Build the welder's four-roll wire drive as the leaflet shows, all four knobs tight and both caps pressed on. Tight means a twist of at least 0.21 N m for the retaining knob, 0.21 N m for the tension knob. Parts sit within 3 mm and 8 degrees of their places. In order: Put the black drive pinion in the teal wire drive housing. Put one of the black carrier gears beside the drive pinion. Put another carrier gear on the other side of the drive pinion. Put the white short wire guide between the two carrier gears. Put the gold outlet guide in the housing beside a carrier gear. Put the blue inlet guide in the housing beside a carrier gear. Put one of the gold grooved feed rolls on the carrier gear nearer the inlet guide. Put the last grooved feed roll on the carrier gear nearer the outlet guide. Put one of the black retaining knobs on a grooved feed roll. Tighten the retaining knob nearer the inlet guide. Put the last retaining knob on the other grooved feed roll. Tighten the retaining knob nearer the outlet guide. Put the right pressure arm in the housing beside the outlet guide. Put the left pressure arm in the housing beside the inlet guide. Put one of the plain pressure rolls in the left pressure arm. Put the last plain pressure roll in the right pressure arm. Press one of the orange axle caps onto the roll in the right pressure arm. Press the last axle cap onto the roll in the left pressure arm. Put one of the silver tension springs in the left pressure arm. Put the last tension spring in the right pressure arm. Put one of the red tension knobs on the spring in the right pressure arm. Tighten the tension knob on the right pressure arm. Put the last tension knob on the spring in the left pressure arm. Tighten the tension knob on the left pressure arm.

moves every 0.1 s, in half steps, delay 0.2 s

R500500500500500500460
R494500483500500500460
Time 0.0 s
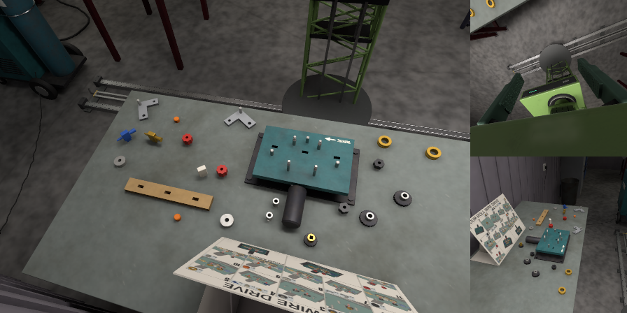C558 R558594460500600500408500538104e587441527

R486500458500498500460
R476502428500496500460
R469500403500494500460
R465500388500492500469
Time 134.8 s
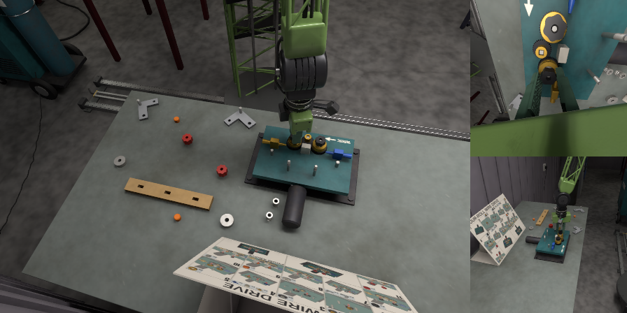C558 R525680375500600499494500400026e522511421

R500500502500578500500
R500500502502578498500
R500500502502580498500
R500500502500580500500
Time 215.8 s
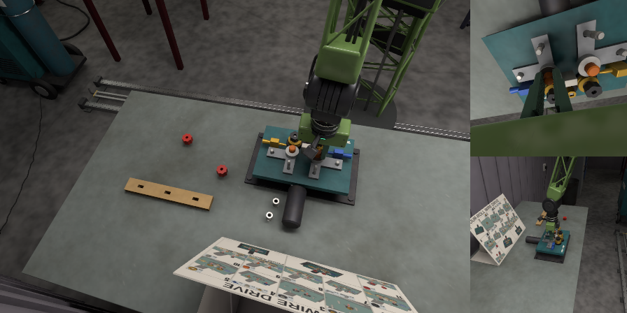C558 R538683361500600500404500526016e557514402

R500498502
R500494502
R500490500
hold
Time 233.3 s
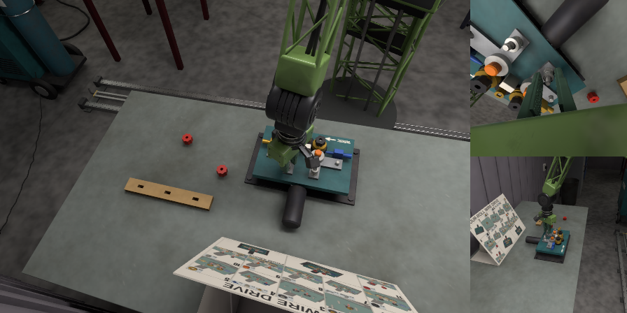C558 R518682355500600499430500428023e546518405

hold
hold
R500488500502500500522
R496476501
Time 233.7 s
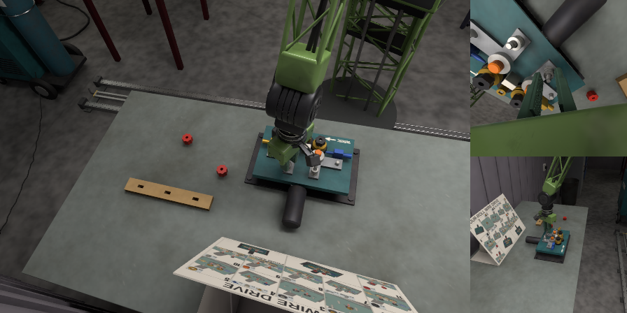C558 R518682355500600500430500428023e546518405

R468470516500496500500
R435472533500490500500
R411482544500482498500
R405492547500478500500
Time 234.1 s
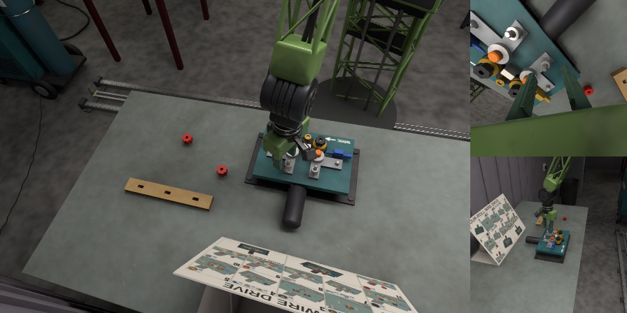C558 R511676358500600500433500426045e542514410

R402500551500476500500
R400500551500474500500
R398500550500472500500
R400500551500470500500
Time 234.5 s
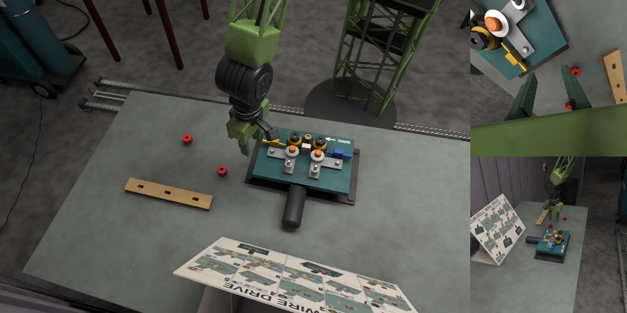C558 R489675369500600500448500414045e528515419

R402500551500470500500
R402500549500470502500
R400508549500472502500
R404518549500474500500
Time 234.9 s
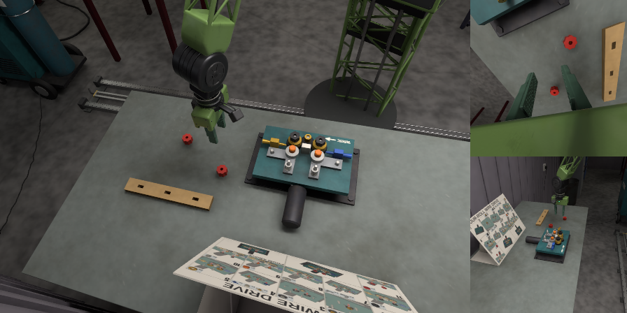C558 R467675381500600500470500405045e514518429

R415534543500478500500
R433546533500482500500
R456552522500488502500
R474550513500492502500
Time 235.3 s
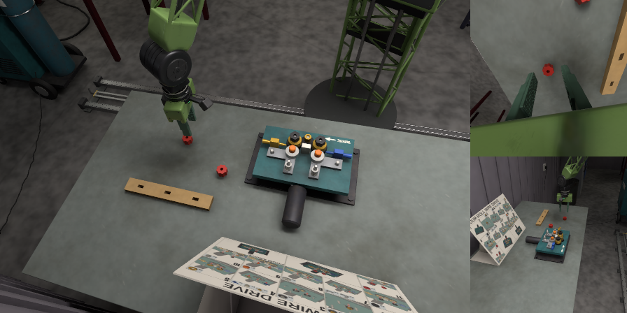C558 R448682390501600500487501401045e501527435

R491540505
R496526501500498500500
R500512500500498500500
hold
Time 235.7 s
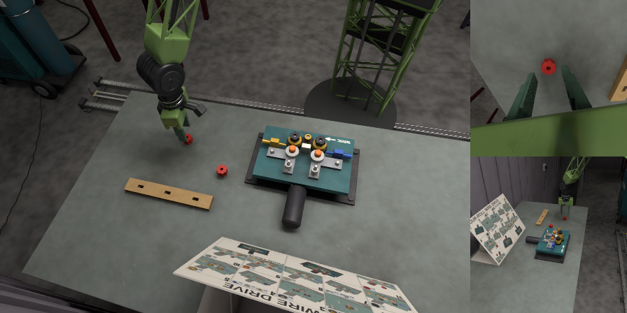C558 R445691392501600500491500400045e497534434

hold
hold
R500514500
R500528500500500502500
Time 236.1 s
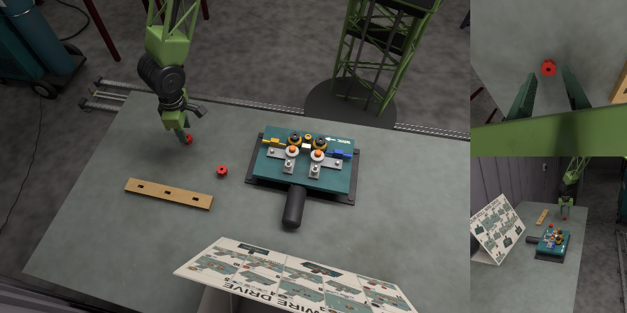C558 R445691392501600500492500400045e497534434

R500534500
R500530500
R500524500
R500518500
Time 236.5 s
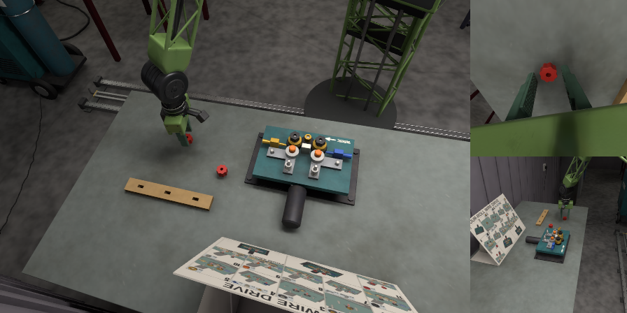C558 R445698392500600500492500400045e495539432

R500508500
hold
hold
R500500500500500500475
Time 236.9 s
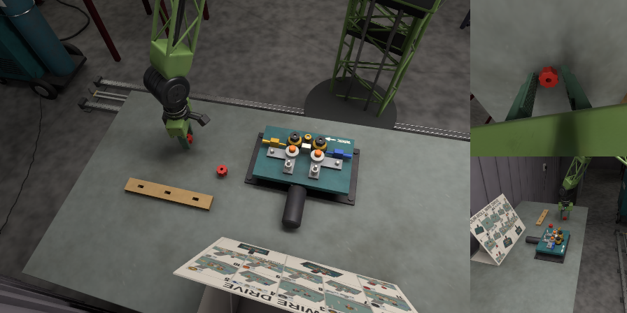C558 R445700392500600500492500400045e494541432

hold
hold
hold
hold
hold
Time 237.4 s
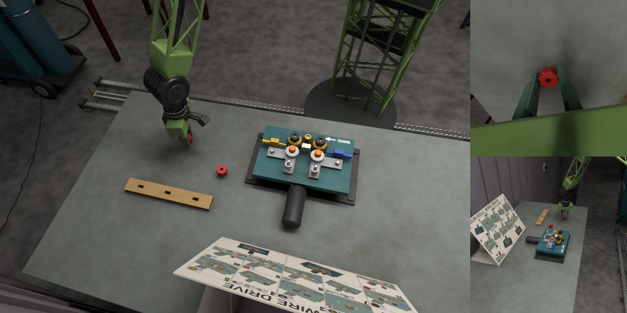C558 R445700392500600500492500400031e494541432

hold
hold
R500474500500498500500
R504446499500494500500
R515420494500488500500
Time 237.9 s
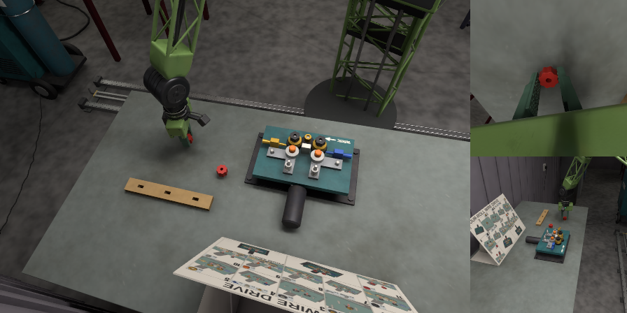C558 R445700392500600500492500400031e495539432

R528408488500482498500
R548410476500476498500
R567422467500472500500
R583450455500470500500
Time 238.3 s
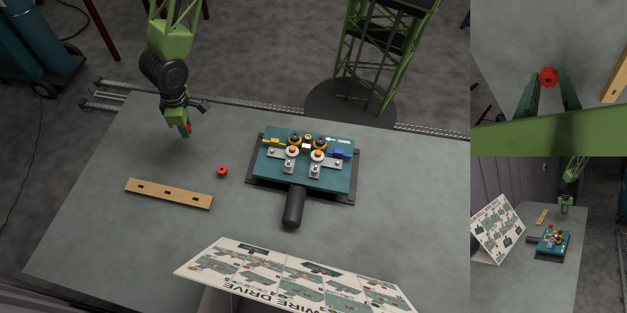C558 R449682390500600500503500400031e504524434

R594472453500470498500
R600490451500468498500
R600496449500468500500
R600498449500468500500
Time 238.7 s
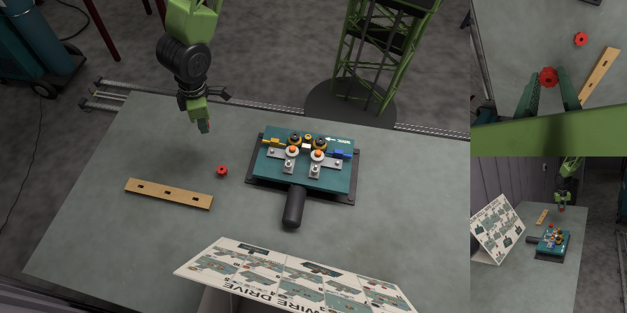C558 R468672380500600500526500403031e518515428

R600500447500468500500
R602500448500470500500
R602500452500472498500
R591500454500476498500
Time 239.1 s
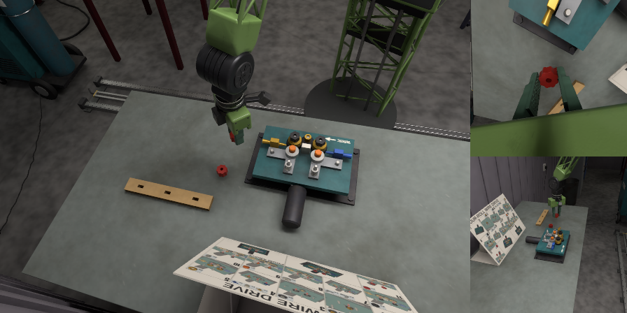C558 R491672368499600500549500413031e532512419

R583500457500482500500
R569500465500486500500
R556500474500490498500
R537500481500494498500
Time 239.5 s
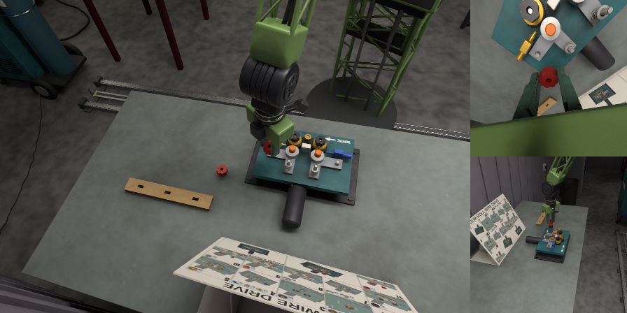C558 R511672359499600500563501422031e545511411

R524500487
R511500493
R502500498498500500500
hold
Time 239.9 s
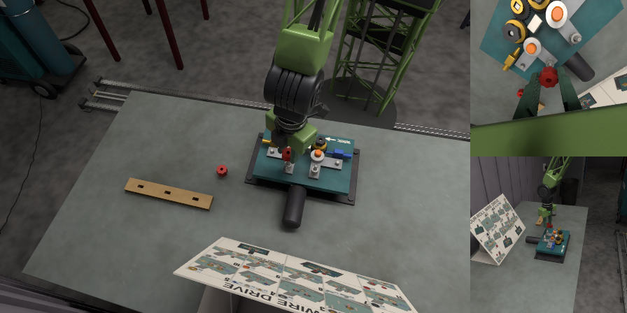C558 R519672355500600501566500425031e549511409

hold
R500510502
R500520502
R498518500
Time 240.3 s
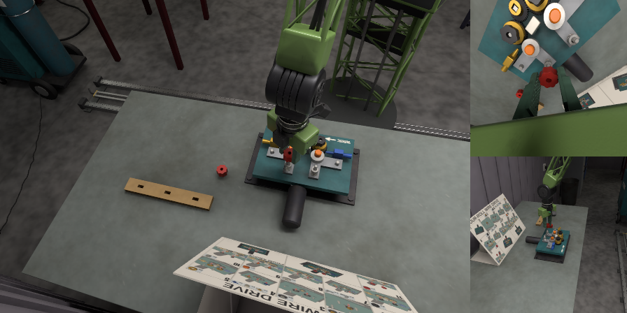C558 R519672355500600500566500425031e548511409

R500512500
R500514500
R500518500
R500512500
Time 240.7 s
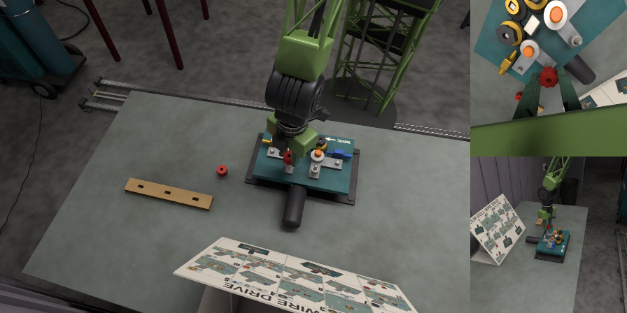C558 R519676355500600500566500425031e547514407

R500504500
hold
hold
R498502500500522500500
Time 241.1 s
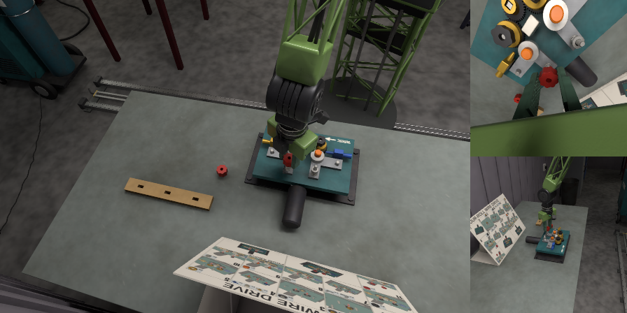C558 R519678355500600500566500425031e547515407

R500502500500546500500
R500502500500564500500
R500502500500576500500
R498502500500580500500
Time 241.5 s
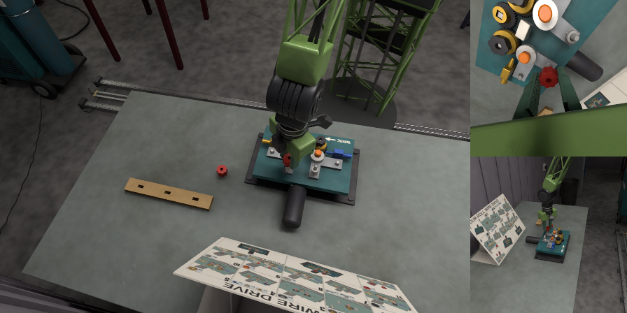C558 R519678355500600500540500409031e547515407

R498502500500580500500
R498502500500580500500
R500502500500580500500
R500502502500580500500
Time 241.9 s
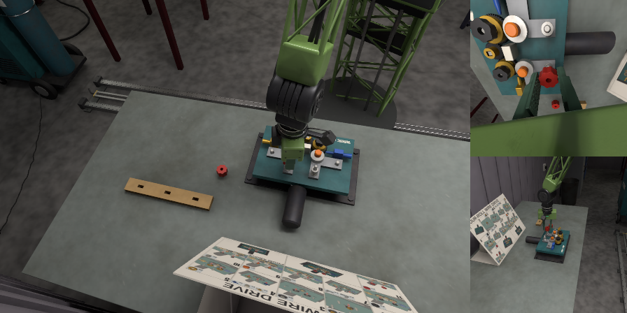C558 R519678355500600500480500402031e547515407

R500502502500580500500
R500502502502580500500
R500502502500580500500
R500502502500580500500
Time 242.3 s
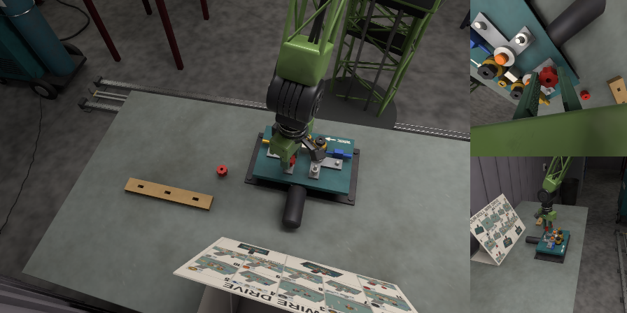C558 R519678355500600500426500432031e547515407

R500502502502580500500
R500502502500580500500
R500502502500580500500
R500502502502580500500
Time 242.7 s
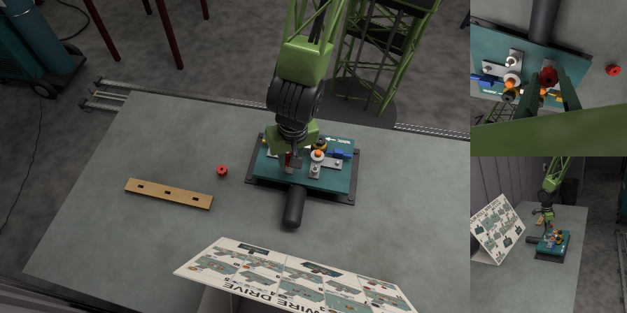C558 R519678354500600500401500488031e547515407

R500502502500580500500
R500502502500580500500
R500502502500580500500
R500502502500580500500
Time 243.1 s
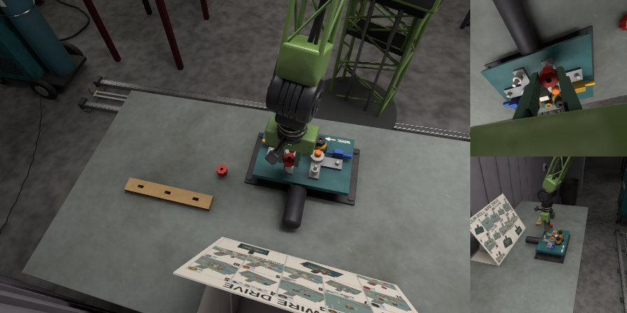C558 R518678355500600500412500548031e547515407

R500502502500580500500
R500502502500580500500
R500502502500580500500
R500502502500580500500
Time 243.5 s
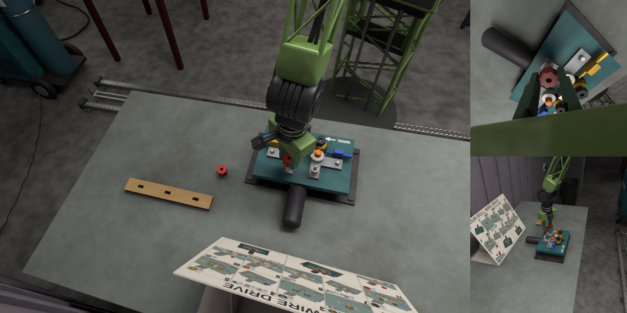C558 R518678355500600500457500590031e547515407

R500500500500580500500
R500500500500580500500
R500500500500580500500
R500500500500580500500
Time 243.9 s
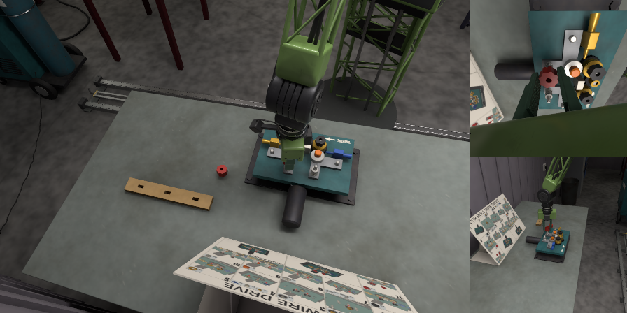C558 R518678355500600500517500598031e547515407

R500500500500578500500
R500500500500578500500
R500500500500580500500
R500500500500580500500
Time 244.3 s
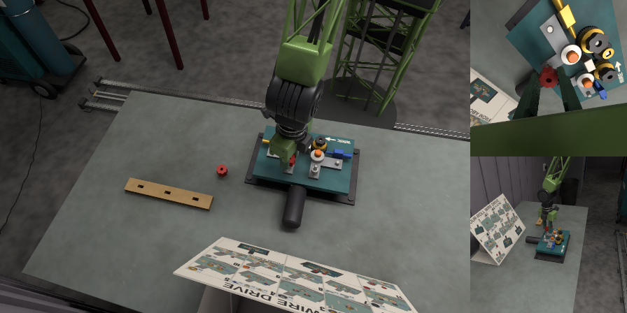C558 R518678355500600500571500570031e547515407

R500500500500580500500
R500500500500580500500
R500500500500580500500
R500500500500580500500
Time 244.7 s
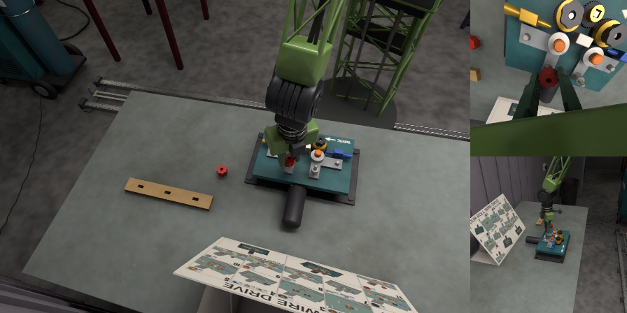C558 R519678355500600500599500516031e547515407

R500500500500568500500
R500500500500536500500
hold
hold
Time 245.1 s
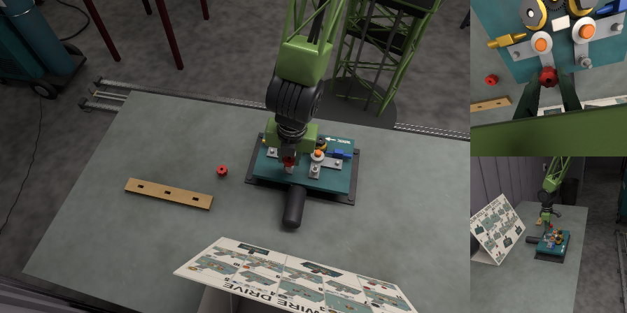C558 R519678355500600500595500469031e547515407

R498500500500498500510
R498500500500496500507
R500500500500482500500
R502500500500464500500
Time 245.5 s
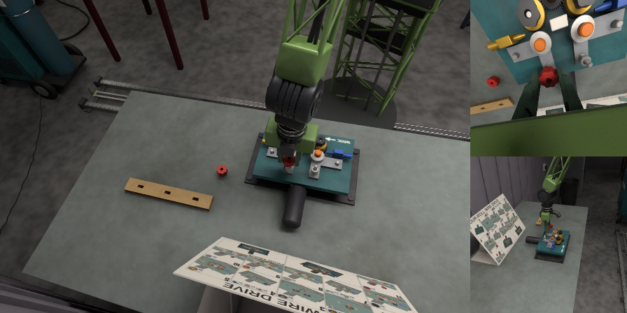C558 R518678355500600500596500470038e547515407

R500500500500446500500
R500500500500430500500
R500500500500422500500
R500500500500422500500
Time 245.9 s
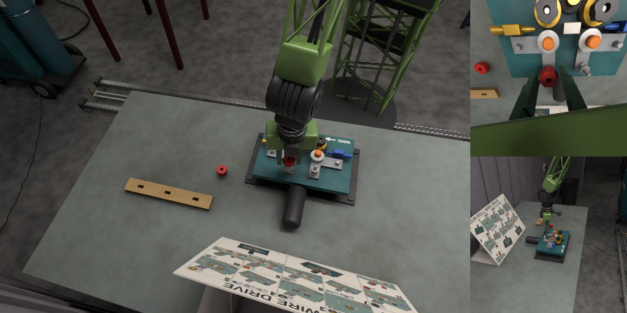C558 R518678355500600500599500510038e547515407

R500500500500422500500
R500500500500422500500
R500500500500422500500
R500500500500422500500
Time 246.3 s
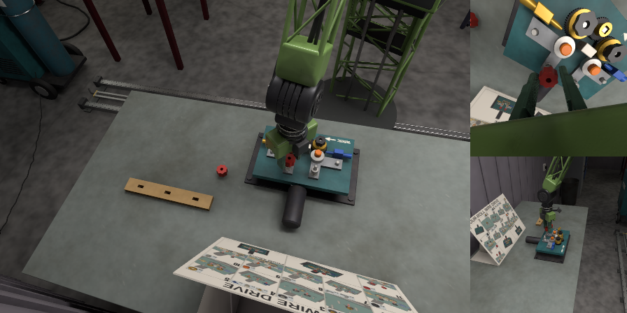C558 R519678355500600500576500565038e547515407

R500500500500422500500
R500500500500422500500
R500500500500424500500
R500500500500424500500
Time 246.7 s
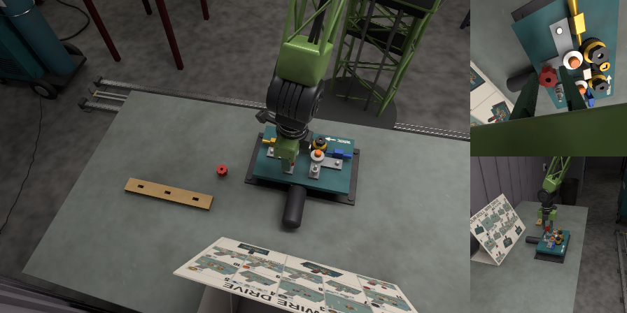C558 R519678355500600500524500597038e547515407

R500500500500422500500
R500500500500422500500
R500500500500422500500
R500500500500422500500
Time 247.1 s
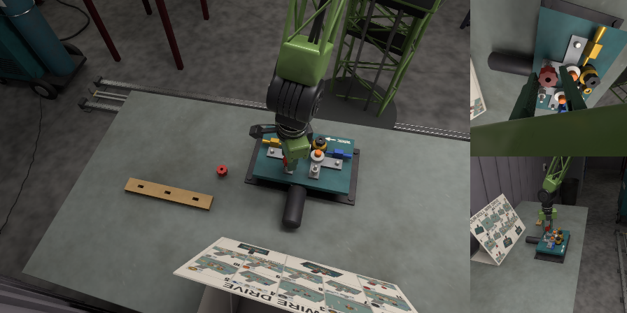C558 R519678355500600500465500594038e547515407

R500500500500422500500
R500500500502422500500
R500500500502422500500
R500500500500422498500
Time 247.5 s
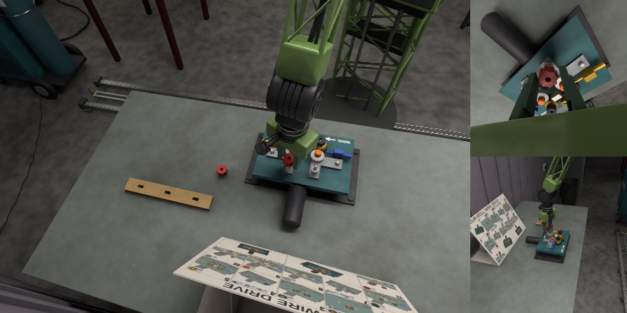C558 R519678355500600500418500557038e547515407

R500500500500422498500
R500500500500422500500
R500500498500422500500
R500500500500422500500
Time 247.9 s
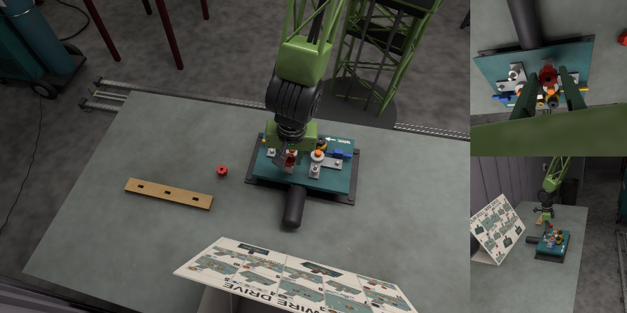C558 R519678355500600500400500500038e547515407

R500500500500424500500
R500500500500424500500
R500500500500422500500
R500500500500422500500
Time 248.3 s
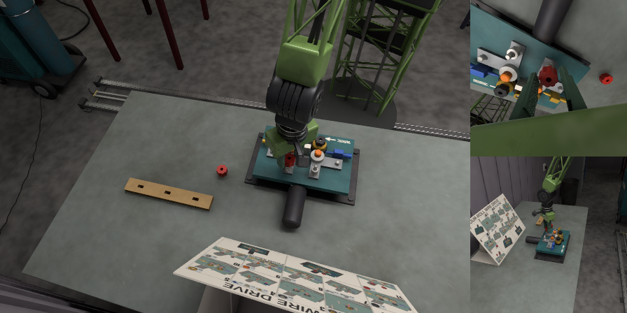C558 R519678355500600500418500443038e547515406

R500500500500422500500
R500500500500422500500
R500500500500422500500
R500500500500422500500
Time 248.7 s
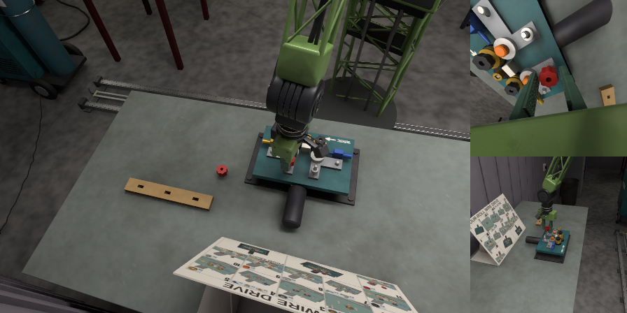C558 R519678355500600500465500406038e547515406

R500500500500422500500
R500500500500422500500
R500500500500422500500
R500500500500422500500
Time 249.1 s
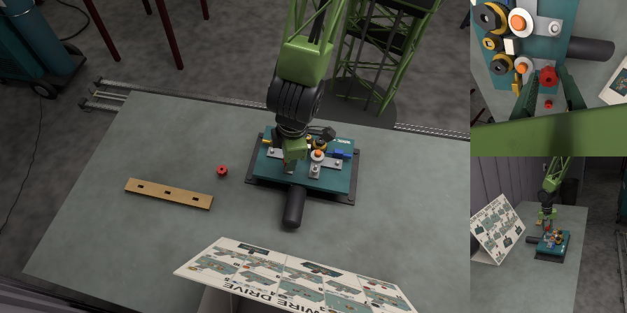C558 R519678355500600500525500403038e547515406

R500500500500422498500
R500500500500432498500
R500500500500464500500
R500500500
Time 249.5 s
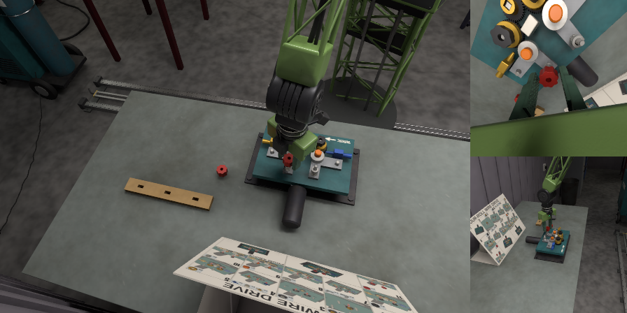C558 R519678355500600500574500433038e547515407

hold
R500500500500500500500
R500500500500500500481
hold
R498502500500504500500
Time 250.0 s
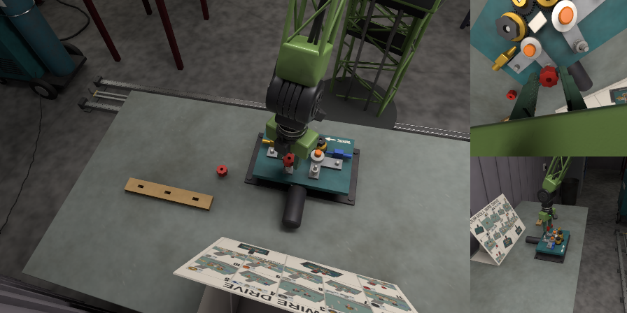C558 R519678355500600500577500436037e547515406

R498502500500512500500
R498502500500526500500
R500502500500552500500
R500500500500572500500
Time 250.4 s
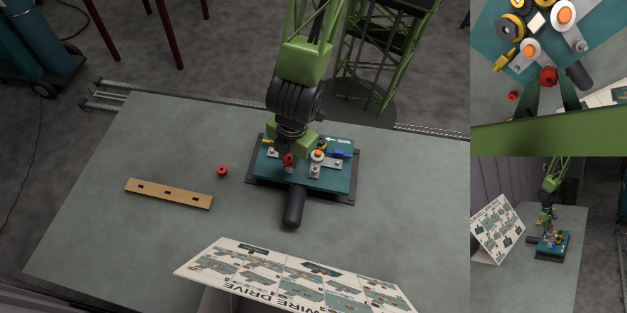C558 R519678355500600500572500431031e547515406

R498500500500578500500
R498502500500580500500
R498502500500580500500
R498502500500578500500
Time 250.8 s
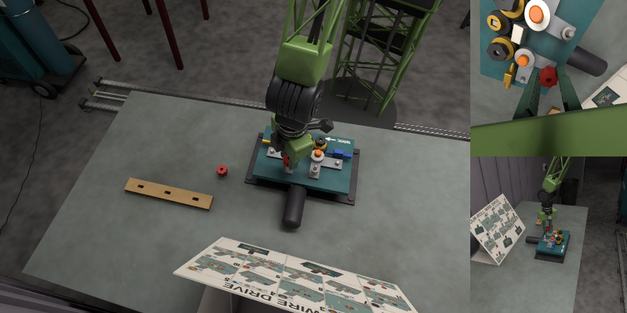C558 R519678355500600500526500403031e547515407

R498502502500578500500
R498500502500580500500
R498502502500580500500
R500502502500578500500
